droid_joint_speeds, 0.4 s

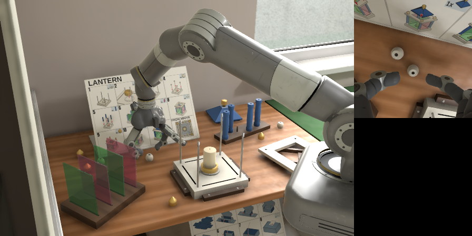R joints -6 61 -34 77 20 63 67, 695 -170 37, 0 0 -100, -51 -86 1, 47, tips 0 -36 158, 30 124 157, 0 34 160, -30 122 159. Torso joints 775. Base. Camera 22 922 793, 41 -80 -44, -89 -45 -1

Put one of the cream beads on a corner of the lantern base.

[0.01, 0.01, 0.00, -0.01, 0.01, -0.01, 0.00, 0.75, 0.000, 0.017, 0.000, 0.000, 0.000, 0.000, 0.000, -0.020, -0.001, 0.000, -0.003, 0.003, 0.000, 0.000, 0.000, 0.000]
